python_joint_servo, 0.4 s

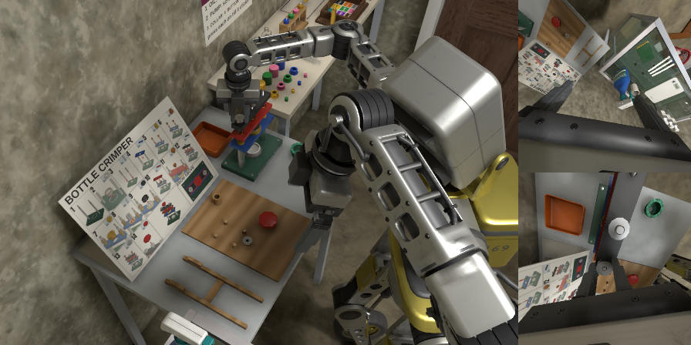R joints 81 76 -79 95 88 -92 -69, 418 -435 1006, 0 0 -100, -100 5 0, 27. L joints -19 147 73 101 136 -97 64, 316 119 1349, 29 0 -96, 0 100 -1, 110. Torso joints 463. Base. Camera 386 533 1953, -1 -63 -78, -100 3 0
right.servo_j([1.412, 1.334, -1.387, 1.657, 1.539, -1.600, -1.198])
right.gripper.move(0.027)
left.servo_j([-0.325, 2.562, 1.279, 1.763, 2.380, -1.690, 1.121])
left.gripper.move(0.110)
torso.move(0.463)
base.move(0.000, 0.000, 0.000)

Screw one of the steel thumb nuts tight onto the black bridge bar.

right.servo_j([1.427, 1.335, -1.408, 1.660, 1.539, -1.592, -0.307])
right.gripper.move(0.012)
left.servo_j([-0.326, 2.560, 1.278, 1.767, 2.379, -1.688, 1.123])
